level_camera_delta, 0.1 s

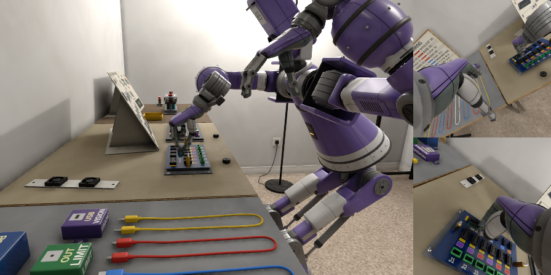R -75 255 815, -3 100 -1, -99 -3 -15, 0, tips 15 37 123, 17 52 124, 7 45 63, -10 43 56. L 146 58 618, 0 100 0, 99 0 12, 96, tips 15 12 123, 21 -106 124, 4 -106 125, -13 -107 122. Base. Camera 317, 0 26 96, 100 -1 0

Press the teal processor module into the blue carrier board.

R515498514497485503500t500504499i501495498m500500501r500500501 L500500500
